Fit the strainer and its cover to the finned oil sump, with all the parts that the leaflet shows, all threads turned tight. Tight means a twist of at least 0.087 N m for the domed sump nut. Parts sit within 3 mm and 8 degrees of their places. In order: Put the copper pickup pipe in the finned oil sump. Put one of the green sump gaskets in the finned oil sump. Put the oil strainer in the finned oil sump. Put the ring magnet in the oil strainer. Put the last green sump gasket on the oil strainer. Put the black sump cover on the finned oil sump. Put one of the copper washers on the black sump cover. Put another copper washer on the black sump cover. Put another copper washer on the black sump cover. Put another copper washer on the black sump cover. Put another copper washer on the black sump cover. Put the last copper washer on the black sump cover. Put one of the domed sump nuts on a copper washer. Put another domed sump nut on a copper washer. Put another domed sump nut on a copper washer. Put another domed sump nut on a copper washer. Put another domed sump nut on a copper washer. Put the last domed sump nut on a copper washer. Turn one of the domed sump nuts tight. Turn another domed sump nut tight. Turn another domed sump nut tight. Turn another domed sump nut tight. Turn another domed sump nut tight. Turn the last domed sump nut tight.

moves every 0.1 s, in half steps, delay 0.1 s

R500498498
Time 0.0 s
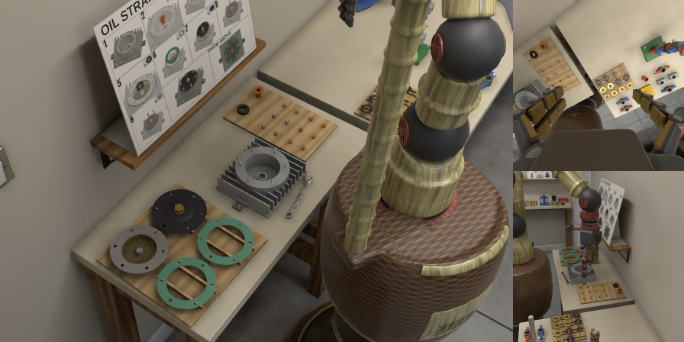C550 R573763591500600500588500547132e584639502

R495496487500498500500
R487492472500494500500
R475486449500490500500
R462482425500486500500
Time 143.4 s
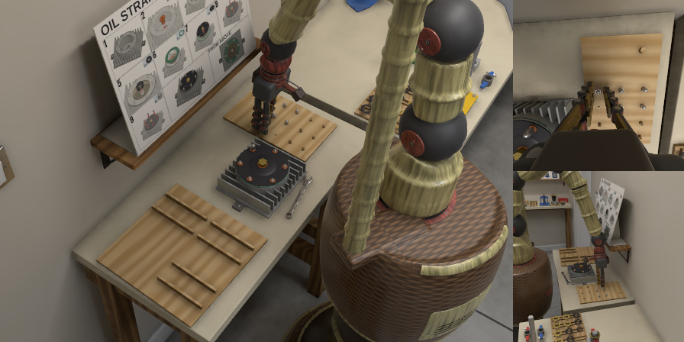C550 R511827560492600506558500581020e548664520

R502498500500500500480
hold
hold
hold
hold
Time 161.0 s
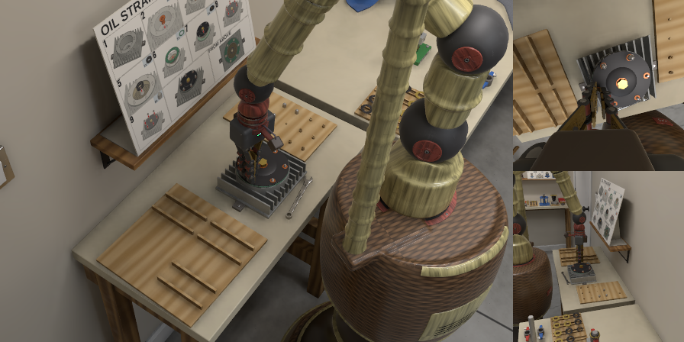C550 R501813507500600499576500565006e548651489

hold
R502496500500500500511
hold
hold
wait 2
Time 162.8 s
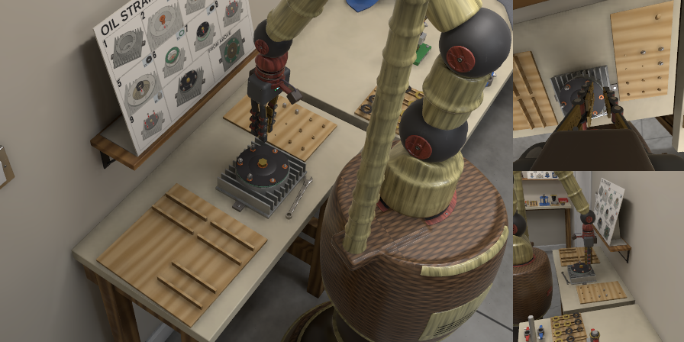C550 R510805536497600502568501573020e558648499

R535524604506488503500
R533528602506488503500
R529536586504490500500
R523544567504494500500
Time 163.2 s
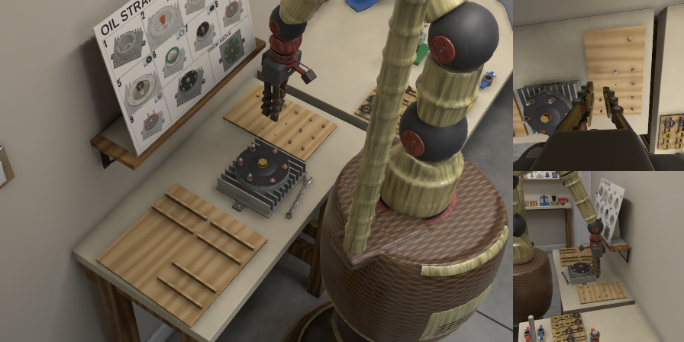C550 R516810556494600503562501579020e557653512

R516542540
R508532517
R504520504
R502512500
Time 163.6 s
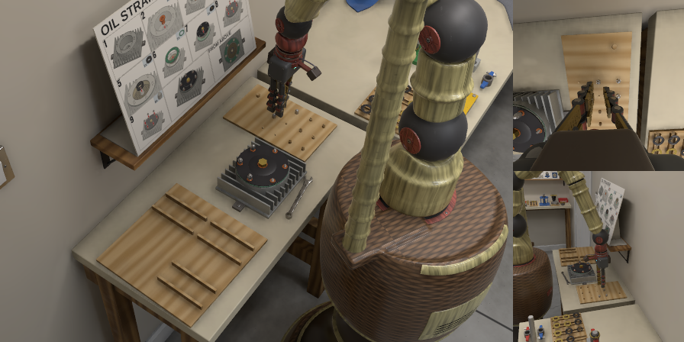C550 R520819569494600504559501581020e555659522

R502506500
R502502500
R502500500
hold
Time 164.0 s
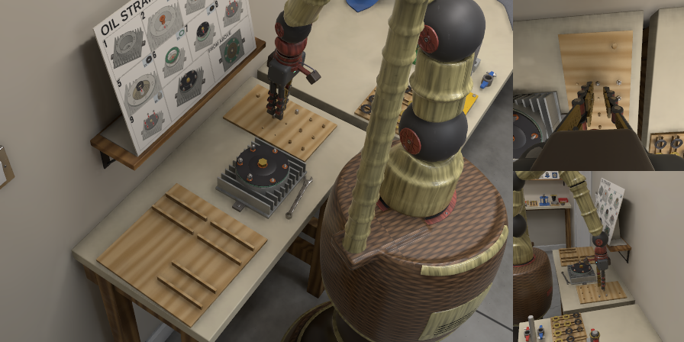C550 R520822569494600504559500581020e554661523

hold
R498506502
R491514505
R491518507
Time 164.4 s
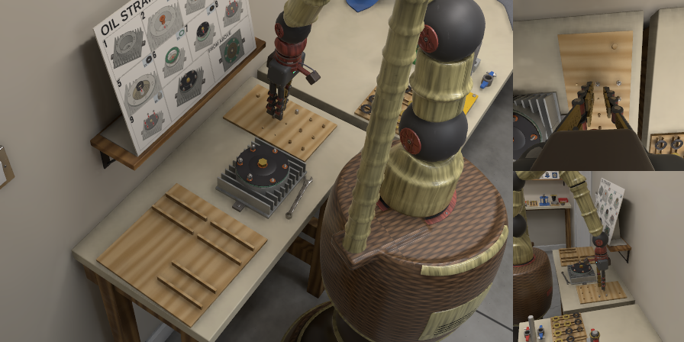C550 R520823569494600505559500581020e554662524

R495518506
R498512502
R502506498
R502502498
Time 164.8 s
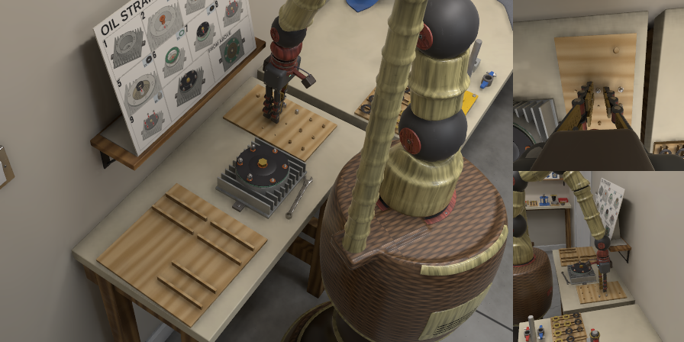C550 R518827570494600504559500581020e551665526

hold
R502498500
R502498500500498500480
hold
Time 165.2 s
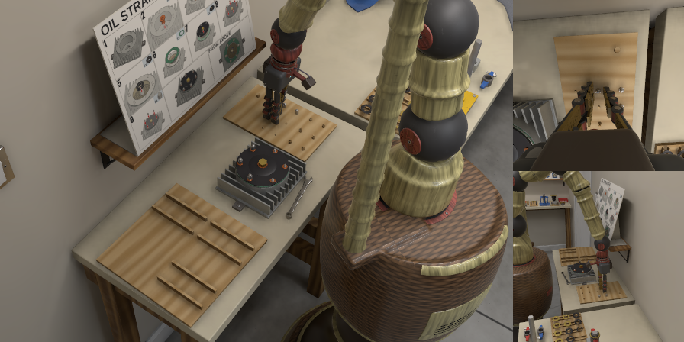C550 R518827570494600504559500581020e551665527

hold
hold
hold
hold
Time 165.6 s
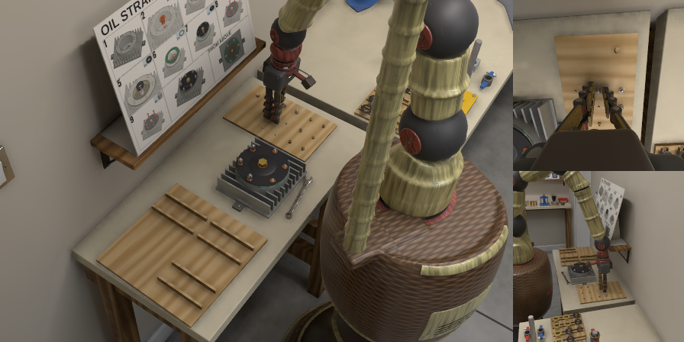C550 R518828570494600504558500581013e551665527

hold
hold
hold
hold
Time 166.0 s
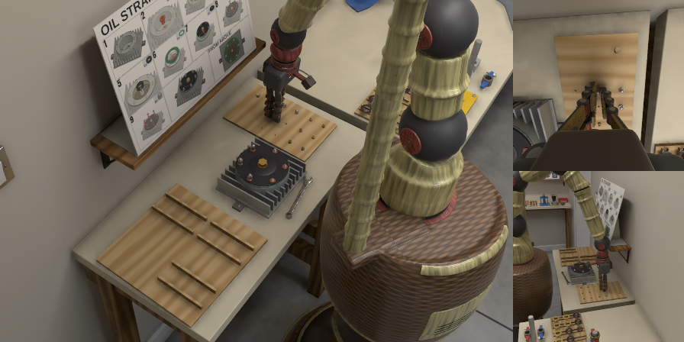C550 R518828570494600504558500581007e551665527

hold
hold
R507480493
R512460481
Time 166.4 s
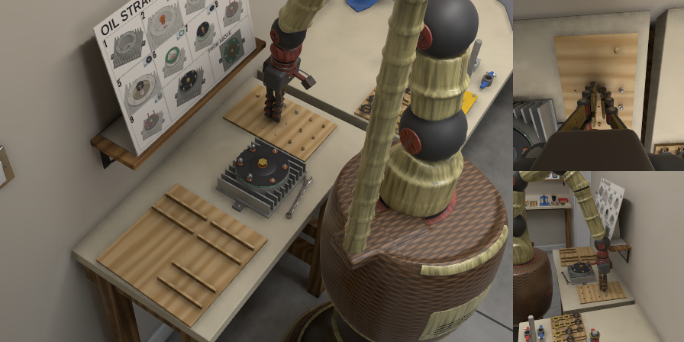C550 R518828570494600504558500581006e551665527

R525448453
R534446425
R532450409
R523454400498496500500
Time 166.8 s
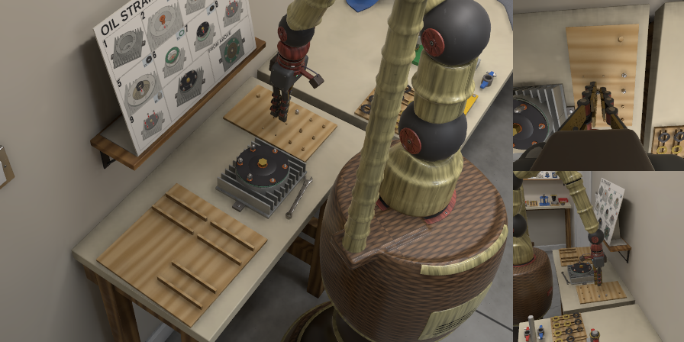C550 R522818561493600505558500581006e557656516

R511460397496468498500
R500464395496434496500
R486466394497414494500
R476468393497404494500
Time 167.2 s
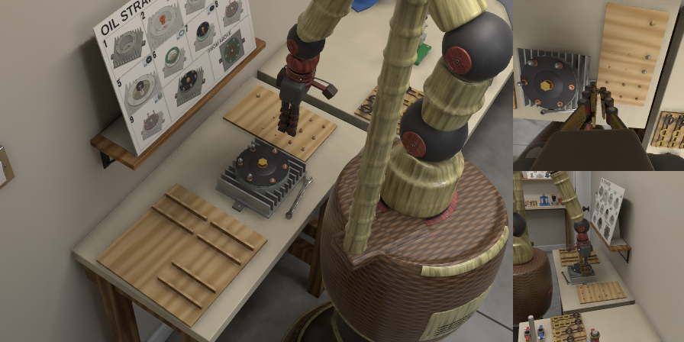C550 R525809539494600504537499593006e564648500

R467474394497402492500
R465482398497410494500
R468500410496436496500
R478518427498466500500
